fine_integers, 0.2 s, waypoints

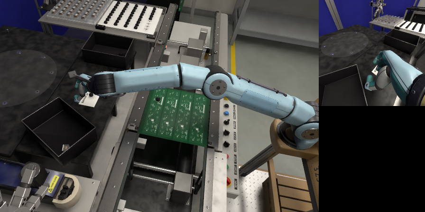R 1177 2 127, 54 20 -82, 37 -93 2, 25, tips 16 19 106, 16 75 107, 6 43 74, -10 41 66, -22 39 59. Camera 765 599 867, 6 -64 -77, -98 -19 8
117695,173,12676,-28566,-5565,-9085,2456,1644,1942,10630,1640,7459,10747,627,4336,7417,-981,4052,6631,-2151,3925,5941

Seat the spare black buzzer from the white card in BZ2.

117460,-6887,11642,-29170,-4855,-8077,2022,1634,2137,10650,1669,7199,10781,628,4338,7428,-981,4053,6639,-2133,3927,5950
